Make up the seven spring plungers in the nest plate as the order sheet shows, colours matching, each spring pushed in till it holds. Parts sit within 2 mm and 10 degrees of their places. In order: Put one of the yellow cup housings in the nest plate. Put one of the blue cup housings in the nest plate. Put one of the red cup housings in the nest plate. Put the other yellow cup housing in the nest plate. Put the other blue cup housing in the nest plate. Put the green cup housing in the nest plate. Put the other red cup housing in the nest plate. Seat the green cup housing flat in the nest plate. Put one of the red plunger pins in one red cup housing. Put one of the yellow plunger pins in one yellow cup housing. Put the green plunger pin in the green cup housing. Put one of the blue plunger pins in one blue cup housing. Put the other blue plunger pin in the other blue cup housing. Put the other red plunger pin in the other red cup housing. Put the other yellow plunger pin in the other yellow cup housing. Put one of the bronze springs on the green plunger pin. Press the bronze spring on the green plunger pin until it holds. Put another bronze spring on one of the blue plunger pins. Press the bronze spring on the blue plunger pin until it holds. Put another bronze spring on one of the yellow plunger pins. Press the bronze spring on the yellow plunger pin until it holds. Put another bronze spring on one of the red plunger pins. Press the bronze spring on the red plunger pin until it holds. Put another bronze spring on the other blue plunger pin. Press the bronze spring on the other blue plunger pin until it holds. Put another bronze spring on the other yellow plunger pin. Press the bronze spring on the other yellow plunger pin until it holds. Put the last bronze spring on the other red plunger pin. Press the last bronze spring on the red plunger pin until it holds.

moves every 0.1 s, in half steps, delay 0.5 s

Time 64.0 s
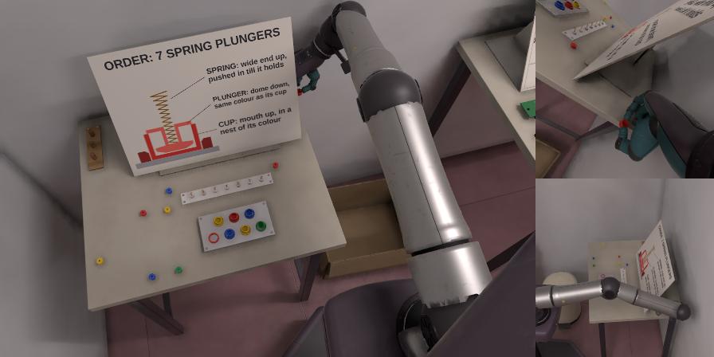C563 R516725430500600500402500479006t517531606i518559608m507544571r490541563l479539557e544642357

R534488352
R527490351
R503490353498496500500
R473492358498492500500
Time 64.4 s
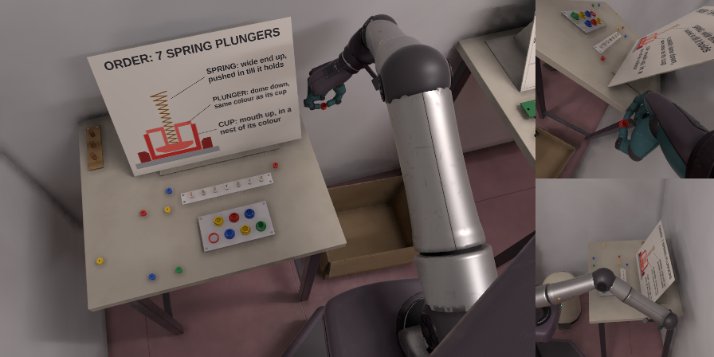C563 R529723414500600501402500479006t517531606i518559608m507544571r490541563l479539557e547624352

R438494375498488500500
R409498391500486498500
R390498405500484498500
R380500414500484498500
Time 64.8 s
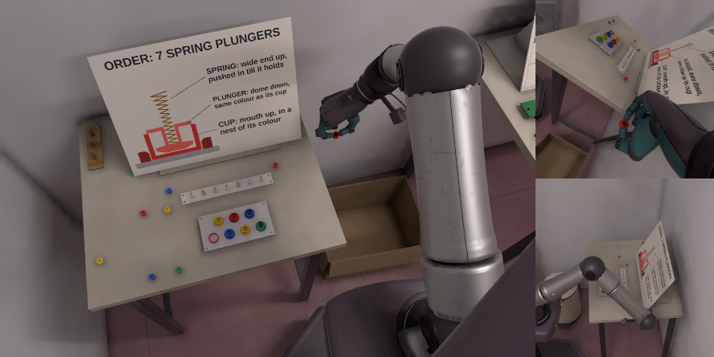C563 R534721390500600501402500479006t517531606i518559608m507544571r490541563l479539557e548607342

R377498417500484500500
R375500419500482500500e457488467
R375498419499482502500
R375500419499482502500
